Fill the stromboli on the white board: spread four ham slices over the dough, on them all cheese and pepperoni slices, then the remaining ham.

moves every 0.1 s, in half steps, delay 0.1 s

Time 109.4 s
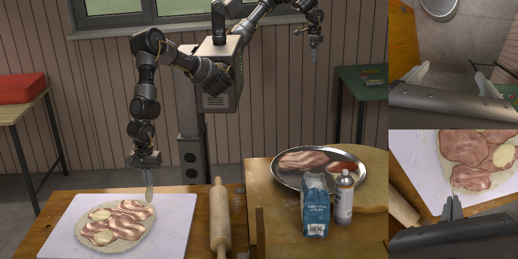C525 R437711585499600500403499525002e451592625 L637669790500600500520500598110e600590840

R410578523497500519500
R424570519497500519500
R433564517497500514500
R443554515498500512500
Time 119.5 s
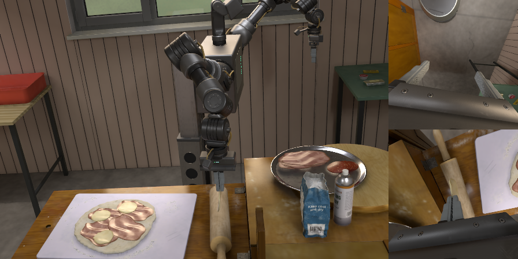C525 R501696547500600500402500519001e483594600 L637669790500600500520500598110e600590840

R344534505
R345534507500504500500
R346534511
R347534513
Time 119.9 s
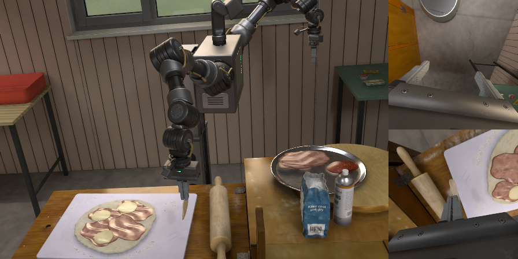C525 R471703548501600500403501525001e470598604 L637669790500600500520500598110e600590840

R348540517
R353548517499500503500
R365564520497500503500
R381574522496500506500
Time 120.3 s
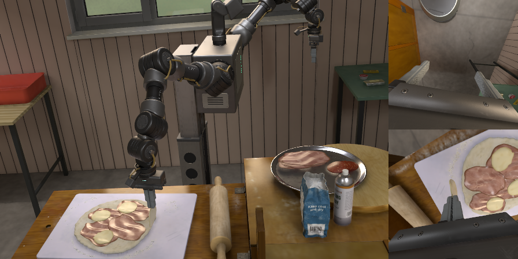C525 R443711551500600500403501525001e459605606 L637669790500600500520500598110e600590840

R403578522492500508500
R420572521489500511500
R430564519488500512500
R440556517486500513500
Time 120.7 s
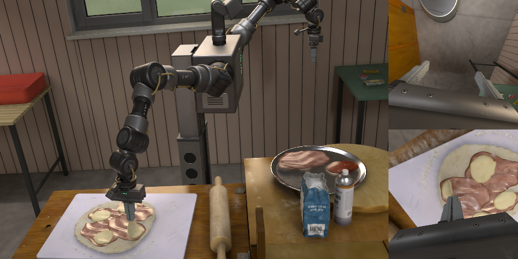C525 R424726555496600494403497525001e450616607 L637669790500600500520500598110e600590840

R449546513487500510500
R463534509489500509517
R478520505
hold
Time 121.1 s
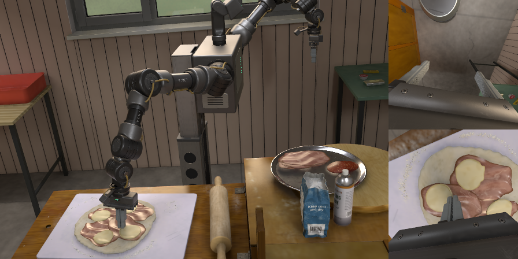C525 R415734557490599487404493525002e444622610 L637669790500600500520500598110e600590840

hold
hold
hold
hold
R507482501503500497500
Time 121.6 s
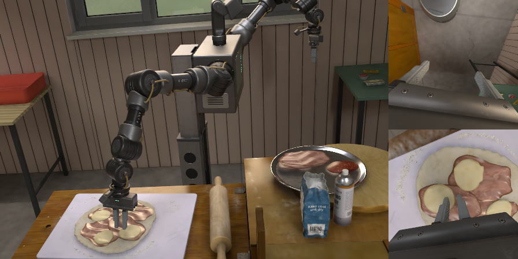C525 R414735557489598486404493526018e444623610 L637669790500600500520500598110e600590840

R518460501508500492500
R546432502515502489500
R580416503518500486500
R619416504516500487500
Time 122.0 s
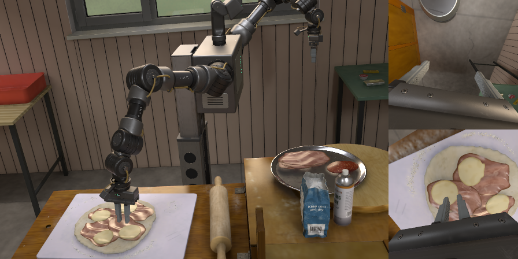C525 R420726557494600493403496526018e446618610 L637669790500600500520500598110e600590840

R648428505513498490500
R665440506508494494500
R671444508503490497500e552434504
R671446508501486497500e550442505
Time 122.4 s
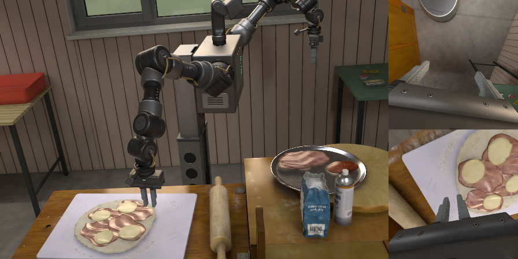C525 R447712558499600500403499523018e457603609 L637669790500600500520500598110e600590840

R671448510501484497500
R670452512502480499500
R671456514500478500500
R672462516499476498500
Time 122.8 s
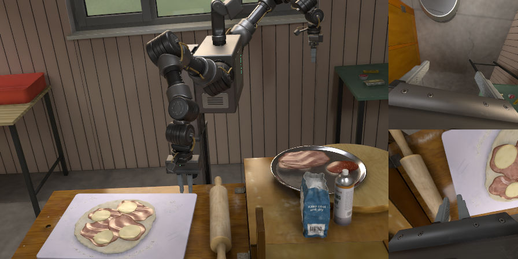C525 R480703560499600500401499512018e467593609 L637669790500600500520500598110e600590840

R674466520499476498500
R673470524501474497500
R675474528502474499500
R672478531502476499500
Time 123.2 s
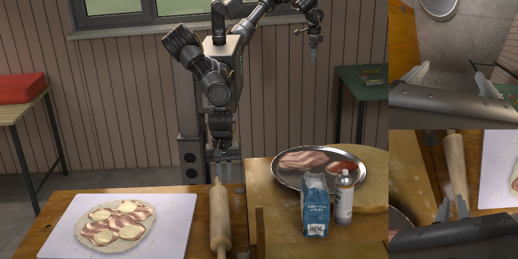C525 R513696564499600500400499495018e481588606 L637669790500600500520500598110e600590840

R673482533499476498500
R672488536499476498500e605498481
R671492538501478497500e617500485
R672496542501480497500e627504492
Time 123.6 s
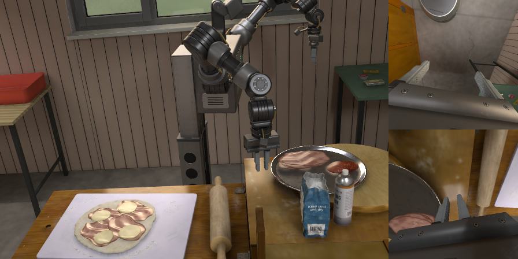C525 R545693571499600499402499480018e499587602 L637669790500600500520500598110e600590840

R671500545501484497500e631508501
R670504547499486498500e628522500
R669506550499490498500e624536500
R657510546e614542504
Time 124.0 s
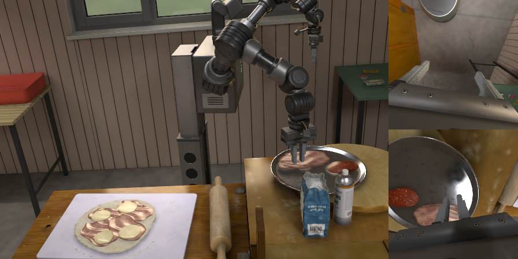C525 R578694580499600500405499469018e524588601 L637669790500600500520500598110e600590840

R644514541501498497500e608546509
R626522536e601546512
R608530530e586550509
R581532522e567544509
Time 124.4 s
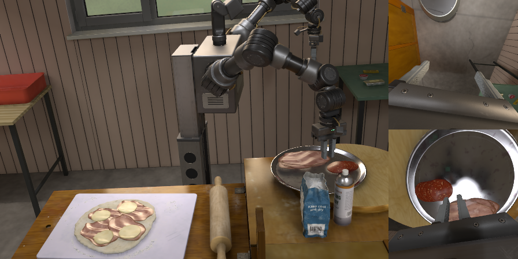C525 R604697588499600500405499468018e546597603 L637669790500600500520500598110e600590840

R556528515500500496500
R529516507
hold
hold
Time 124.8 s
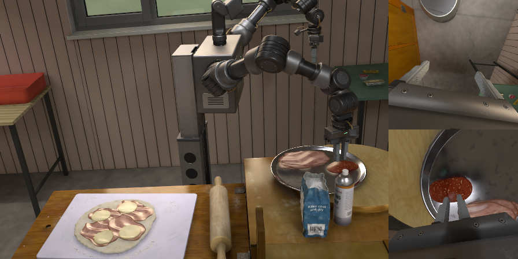C525 R614702591501600501405501468018e556604604 L637669790500600500520500598110e600590840

hold
hold
R501500497
R505502496
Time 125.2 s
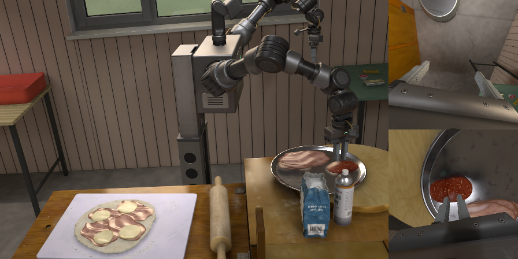C525 R614702591501600500405501468018e556604604 L637669790500600500520500598110e600590840

R506504493
R508506492
R508506492498498501500
R508506492
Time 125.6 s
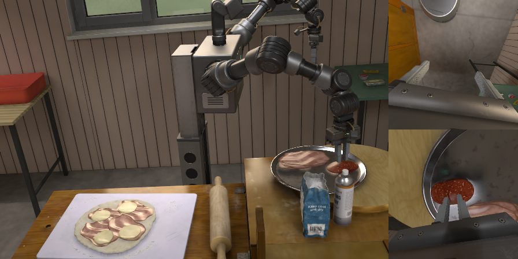C525 R615703589501600500405501468018e557605605 L637669790500600500520500598110e600590840

R508506494
R505508496
R503510497
R501512497
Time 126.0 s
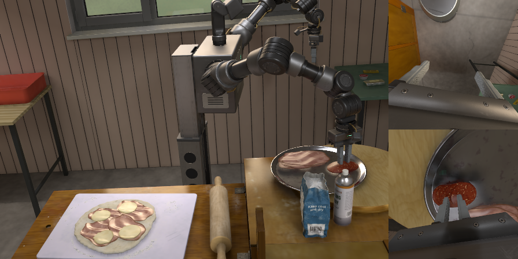C525 R616704588501600500406501467018e559606605 L637669790500600500520500598110e600590840

R502512499
R500512500
R500512500
R500498500
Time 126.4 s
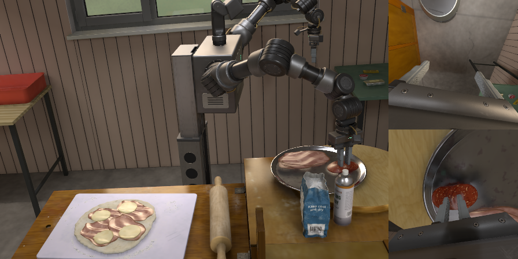C525 R616706588501600500406501467018e560607605 L637669790500600500520500598110e600590840

R500498500
hold
hold
hold
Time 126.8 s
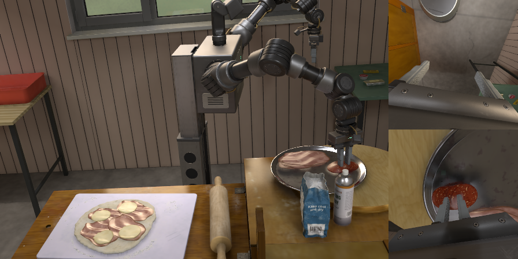C525 R617706588501600500406501467018e560607605 L637669790500600500520500598110e600590840

hold
R500502500
R500504500
R493504499
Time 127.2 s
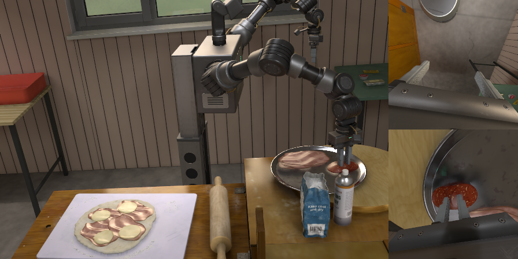C525 R617706588501600500406501467018e560607605 L637669790500600500520500598110e600590840

R488504497500500500481
R488504497
hold
hold
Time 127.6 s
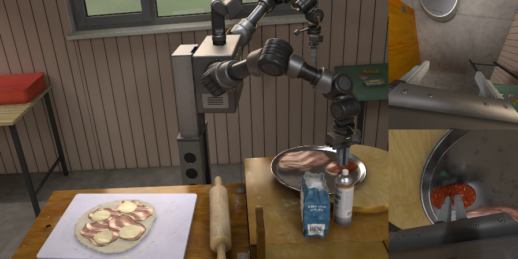C525 R615706588501600499406501467003e559607604 L637669790500600500520500598110e600590840

hold
hold
R500502500
R499494498
R499484498
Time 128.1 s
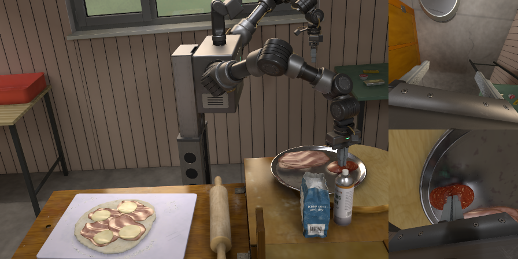C525 R615706588501600499406501467002e559607604 L637669790500600500520500598110e600590840

R499472498
R500468500
R498474501
hold
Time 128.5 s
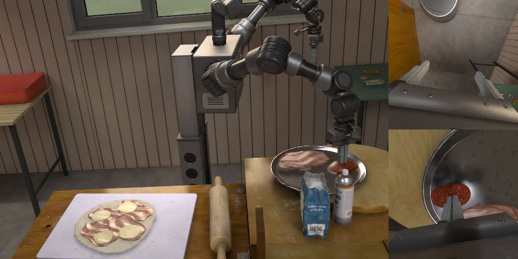C525 R615702587501600500406501467001e557604605 L637669790500600500520500598110e600590840

hold
hold
hold
hold
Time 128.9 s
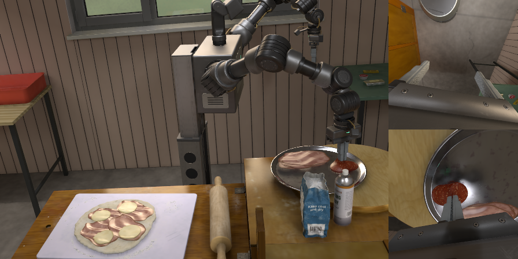C525 R614700588501600500406501467001e557603605 L637669790500600500520500598110e600590840

R496482500
R488462498501500502500
R471430493e462466499
R448412485e440460491
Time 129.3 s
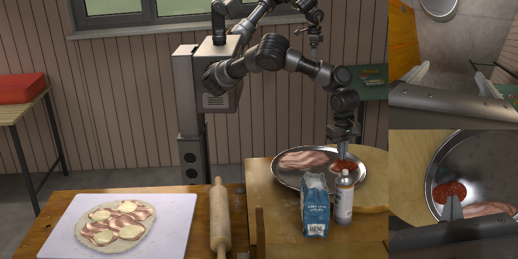C525 R614697587501600500406501467001e556602605 L637669790500600500520500598110e600590840

R408430474501502502500
R373466463501506502500
R351500457501510502500
R348512454501516502500
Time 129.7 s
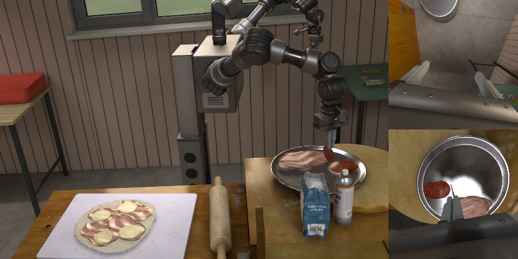C525 R599685583500600500405500468001e540595601 L637669790500600500520500598110e600590840

R345520457501520502500e359520460
R345520462501524502500e357528470
R347522467501528502500e358534478
R346522470499530503500e364528492
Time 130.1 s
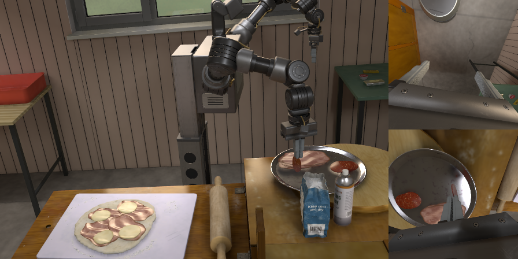C525 R570688574501600501402501480001e512599593 L637669790500600500520500598110e600590840

R345524472499532503500e367518509
R344526475499532503500e376508525
R344526479501532502500e385500536
R342526480499530503500
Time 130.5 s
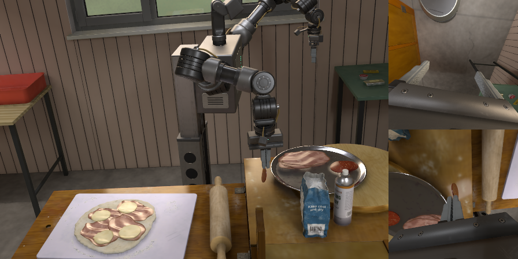C525 R541692569501600501400501500001e487603593 L637669790500600500520500598110e600590840

R341526485498528501500
R343528488498524501500
R343530493500520500500
R345530494501514502500
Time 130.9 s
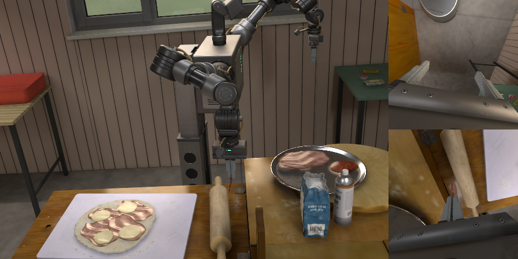C525 R511697566501600500402501518001e467603602 L637669790500600500520500598110e600590840

R345530498501510502500
R345532503
R346534507
R347534508
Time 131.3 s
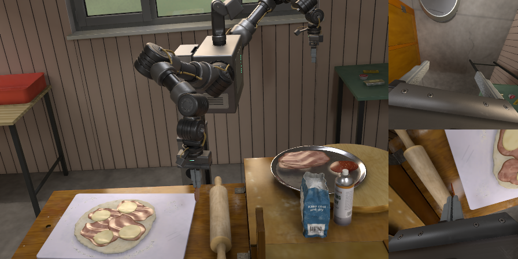C525 R481704565501600501403500525001e453603612 L637669790500600500520500598110e600590840

R346536511e447522540
R349538512e451528534
R352548515e456538525
R357558517
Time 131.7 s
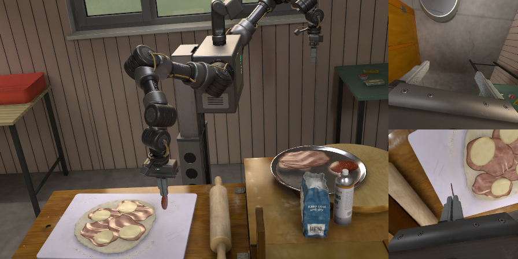C525 R452711567501600501403501525001e443607620 L637669790500600500520500598110e600590840

R382570520
R404574519
R423570518
R433562517
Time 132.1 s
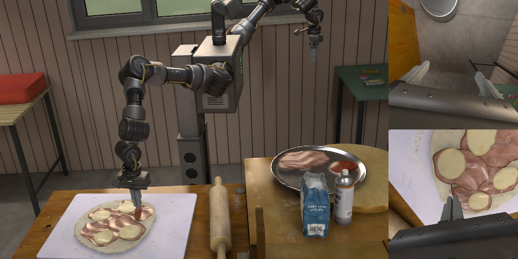C525 R428723571501600501403501525001e437617622 L637669790500600500520500598110e600590840

R445550515
R459536511498500501517
R476518506
hold
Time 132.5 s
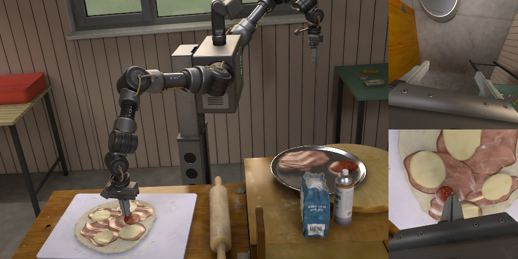C525 R417734574501600500403501525001e433625622 L637669790500600500520500598110e600590840

hold
hold
hold
hold
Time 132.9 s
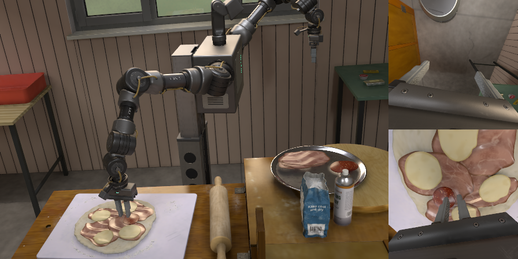C525 R416734574500600500403500525018e433626622 L637669790500600500520500598110e600590840

hold
R508482499
R521460498
R548432495501500502500
R581416492
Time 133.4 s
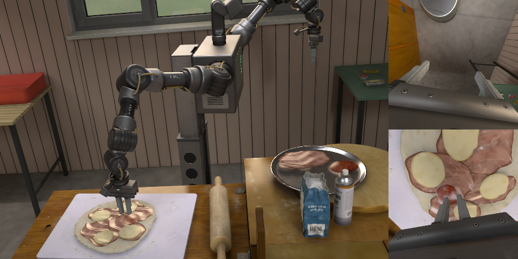C525 R418730574500600500403500525018e433623623 L637669790500600500520500598110e600590840

R621418483e530430500
R648432481500498500500e535444490
R666442477502494499500e541454478
R669446478502490499500e549458468
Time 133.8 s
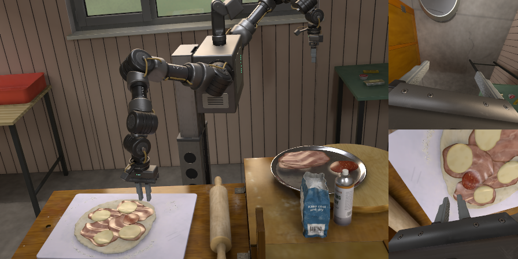C525 R441715571499600500403499524018e439610623 L637669790500600500520500598110e600590840

R669448478501486497500
R670450482499482498500
R671454488499480498500
R674456491502476499500
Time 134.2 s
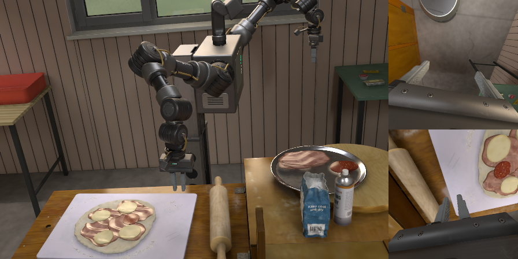C525 R473705567499600500401499515018e449603616 L637669790500600500520500598110e600590840

R674462496502476499500
R676466499501474497500
R674470506499474498500
R677472512499472498500
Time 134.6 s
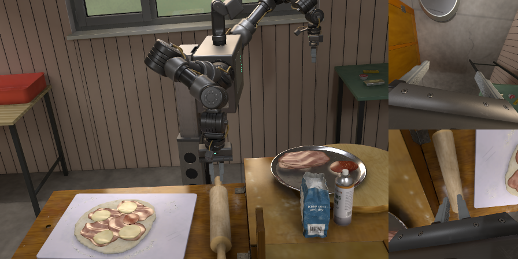C525 R506698566499600500400499498018e464599606 L637669790500600500520500598110e600590840

R678478520500472500500
R675484523501474497500
R673488529501476497500
R669492530501478497500
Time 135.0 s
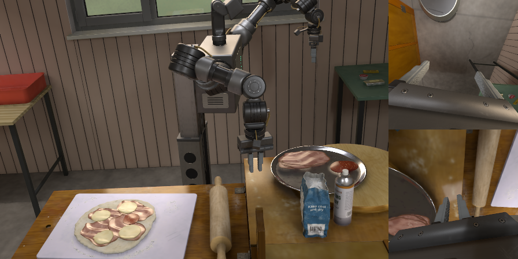C525 R540694570499600500402499481018e485601595 L637669790500600500520500598110e600590840

R667494536499480498500
R671498540499482498500
R674500546499486498500
R673504550499488498500
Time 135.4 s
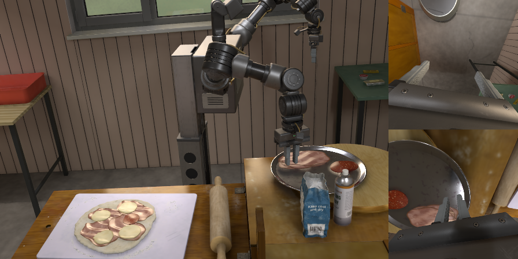C525 R571693577498600500405498469018e512601592 L637669790500600500520500598110e600590840

R664508550499492498500
R652514546
R631522538500498500500
R614530532498498501500
